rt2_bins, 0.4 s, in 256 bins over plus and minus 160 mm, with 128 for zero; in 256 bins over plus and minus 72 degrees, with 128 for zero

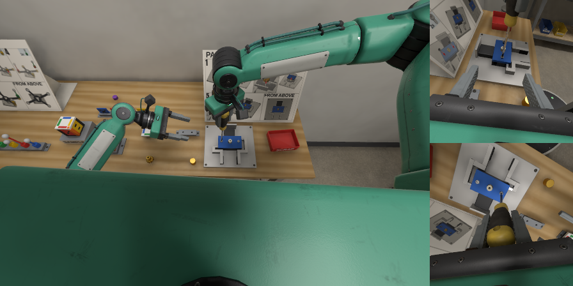R 448 -3 196, 0 0 -100, -63 78 1, 33. L 444 135 133, 6 -90 -43, -100 -6 0, 74. Base. Head 4 63. Camera 118 5 674, 45 3 -89, 6 -100 0

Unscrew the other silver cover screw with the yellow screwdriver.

0 128 128 129 128 128 219 254 128 128 128 128 128 128 84 128 128 128 128 128
